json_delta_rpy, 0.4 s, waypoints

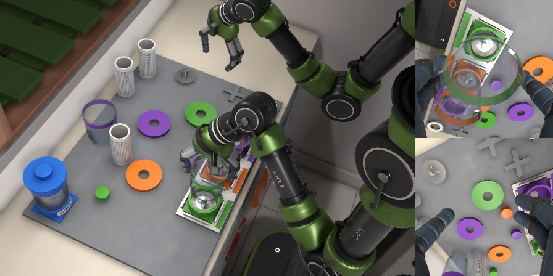R 522 -221 1020, 0 0 -100, -96 29 0, 72, tips 0 -45 145, 12 44 146, -12 44 147. L 399 114 991, 0 -1 -100, 94 34 0, 80, tips 0 49 145, 12 -48 146, -12 -48 147. Base. Camera 233 692 1918, 18 -57 -80, -91 -41 9

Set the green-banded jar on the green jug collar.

{"right": {"position": {"x": 0.0, "y": -0.3, "z": -0.1}, "thumb": {"thumb_x": 0.0, "thumb_y": 0.2, "thumb_z": 0.0}, "index": {"index_x": 0.0, "index_y": -0.4, "index_z": 0.0}, "middle": {"middle_x": 0.0, "middle_y": 0.5, "middle_z": 0.0}}, "left": {"position": {"x": 0.5, "y": -1.4, "z": -1.3}, "grip": 0.52, "thumb": {"thumb_x": 0.0, "thumb_y": -23.9, "thumb_z": -2.7}, "index": {"index_x": 0.0, "index_y": 20.9, "index_z": -2.1}, "middle": {"middle_x": 0.0, "middle_y": 20.0, "middle_z": -1.9}}, "base": {"forward": 0.0, "left": -0.1, "turn_left": 0.0}}
